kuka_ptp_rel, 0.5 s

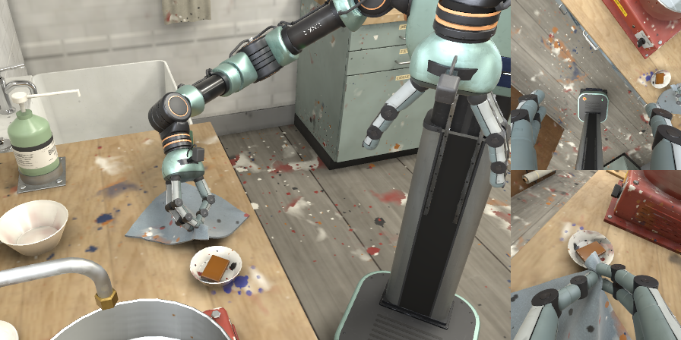R joints 5 54 83 97 -63 2, 551 -420 70, 52 56 -64, 85 -43 31, 0, tips 0 -6 143, 12 8 145, -12 11 146. L joints 103 -23 13 6 -115 115, 624 -14 395, -1 0 -100, 0 -100 0, 126, tips 0 75 145, 12 -74 147, -12 -74 147. Torso joints 777. Camera 1158 24 716, -73 -37 -57, -46 89 0

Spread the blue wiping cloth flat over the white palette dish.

R: PTP_REL {A1 10.95, A2 -14.48, A3 -0.81, A4 -17.00, A5 -8.54, A6 7.08}
L: PTP_REL {A1 -0.62, A2 -0.09, A3 1.25, A4 -0.25, A5 -0.67, A6 0.11}
